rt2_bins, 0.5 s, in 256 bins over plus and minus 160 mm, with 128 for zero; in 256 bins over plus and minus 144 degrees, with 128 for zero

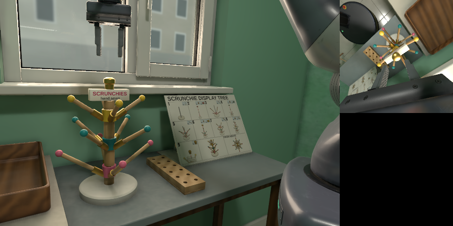R 632 24 407, 1 0 -100, 78 62 0, 45. Camera 178 499 357, 47 -87 -17, -87 -48 5

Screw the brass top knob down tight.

0 128 128 129 128 128 128 152
